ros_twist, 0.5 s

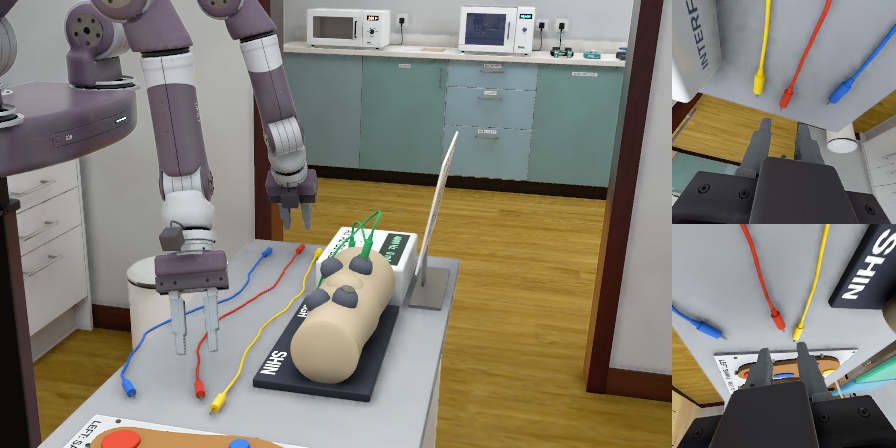R 420 -271 852, 22 -45 -87, 94 33 6, 31. L 411 303 850, 0 46 -89, -99 -10 -5, 31. Base. Camera 781 -1132 1323, -19 93 -31, 98 20 2

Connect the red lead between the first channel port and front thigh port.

right_twist: {linear: {x: -0.003, y: 0.000, z: -0.026}, angular: {x: -0.15, y: 0.10, z: 0.26}}
right_gripper: {position: 0.031}
left_twist: {linear: {x: 0.000, y: 0.000, z: -0.019}, angular: {x: 0.17, y: 0.10, z: -0.21}}
left_gripper: {position: 0.031}
cmd_vel: {linear: {x: 0.000, y: 0.000}, angular: {z: 0.000}}
